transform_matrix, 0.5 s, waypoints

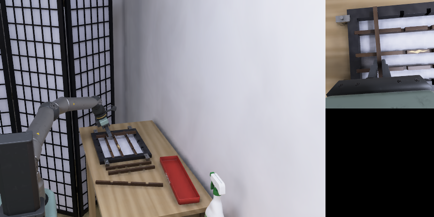R 648 -443 43, 1 -34 -94, -100 -2 0, 11. Camera -1236 -128 938, 88 -30 -36, -32 -95 3
matrix: 0.019 -1.000 0.008 0.648 -0.939 -0.021 -0.343 -0.443 0.343 -0.001 -0.939 0.043; gripper: 0.011

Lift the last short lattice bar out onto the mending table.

matrix: 0.400 -0.905 0.144 0.568 -0.851 -0.425 -0.308 -0.412 0.340 0.000 -0.941 0.069; gripper: 0.000
